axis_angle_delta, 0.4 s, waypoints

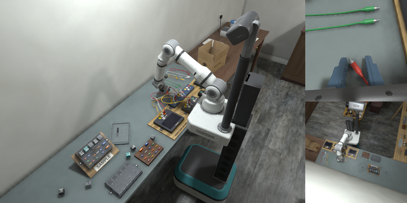R 522 -194 44, -6 -67 -74, -100 8 0, 30. Base. Camera -178 1125 1279, 40 -61 -68, -85 -52 -4

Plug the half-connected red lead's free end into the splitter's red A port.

position: 0.2 -0.2 -2.9; rotation: 0.76 0.21 0.62 0.6
base: 0.0 0.0 0.0
